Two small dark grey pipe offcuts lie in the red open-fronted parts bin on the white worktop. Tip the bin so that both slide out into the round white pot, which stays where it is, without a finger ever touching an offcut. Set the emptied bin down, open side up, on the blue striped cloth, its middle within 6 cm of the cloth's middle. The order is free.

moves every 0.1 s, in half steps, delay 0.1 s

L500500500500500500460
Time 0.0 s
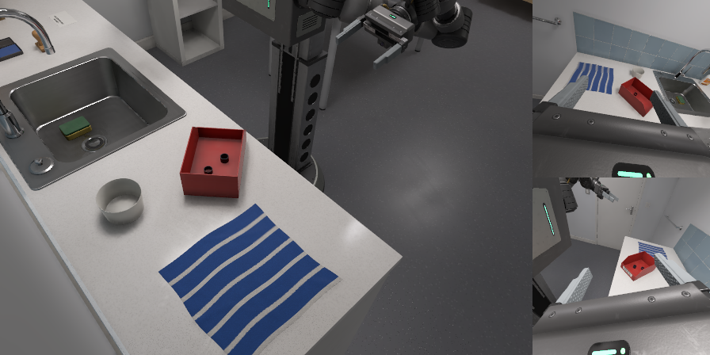C549 R426630544572523434446459427110e368659634 L551626452424529443439497579110e638647525

L496502495502502499460
L486506489501506497460
L472516475504512494460
L454528459506518489474
L436540447511522484500
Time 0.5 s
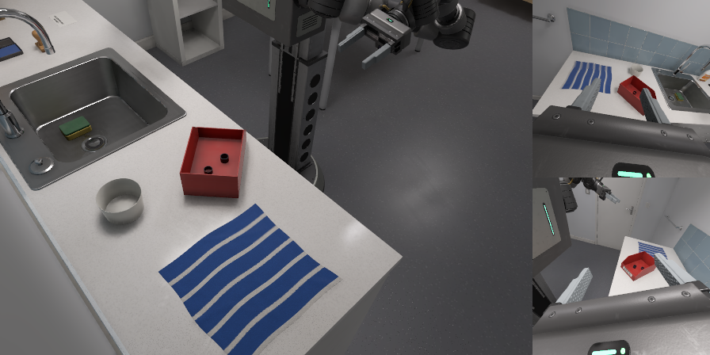C549 R426630545572523434446459427110e368659634 L548627450422531446442497582070e638646521

L422550442511526480500
L414554442509526481500
L411556445508526479500
L410556450506524480500e443464379
L409558452506522480500e435470380
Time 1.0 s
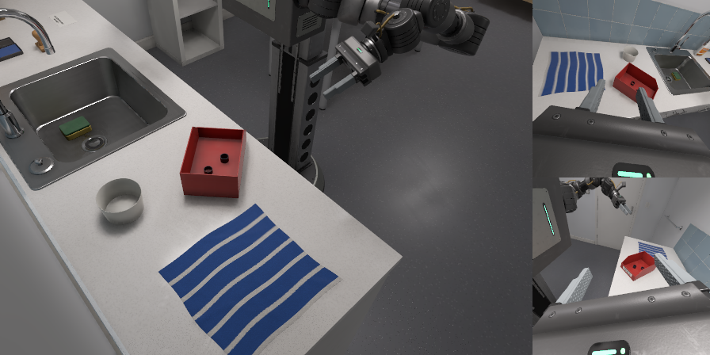C549 R426630544572523434446459427110e368659634 L527641435419549469463497593055e631634493

L409560457505520481500
L408562459504520479500
L406562465504520479500
L405562467504520479500
L406564469504518479500
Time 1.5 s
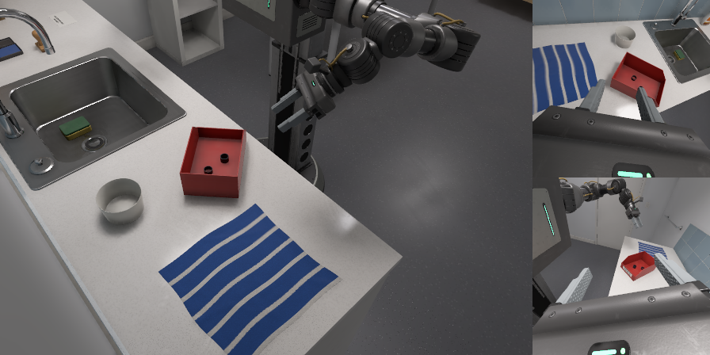C549 R426630544572523434446459427110e368659634 L504656425424564486480498598055e612628466

L405564472501516478500
L405564476500516476500
L404564481500516474500e372492436
L405564482500516474500e365494445
L409560485499516472500e363490455
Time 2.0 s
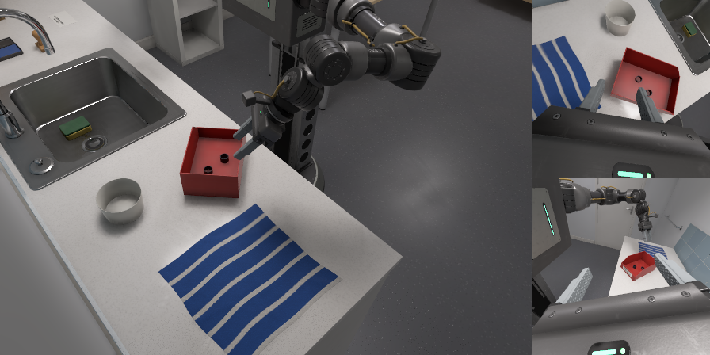C549 R426630544572523434446459427110e368659634 L481672419438578498495499600055e582627446

L417554490498514475500e368498468
L431544491497510477500e386492480
L450532496496506482500e415492489
L469518498497504488500e443496494
L485508500e470498500
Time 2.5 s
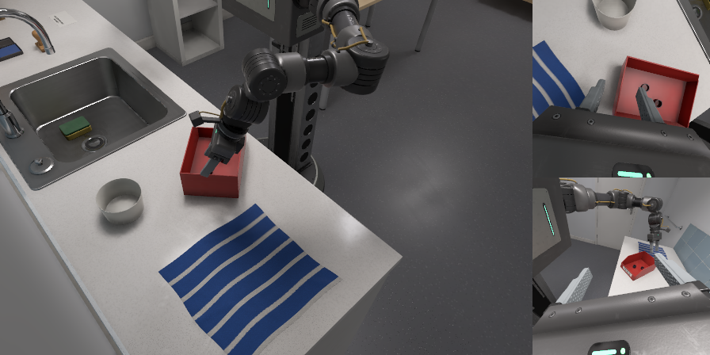C549 R426630544572523434446459427110e368659634 L463684417454589503505500600055e552625439

L496504500499502498500e489498500
hold
L499498498500500500500
hold
hold
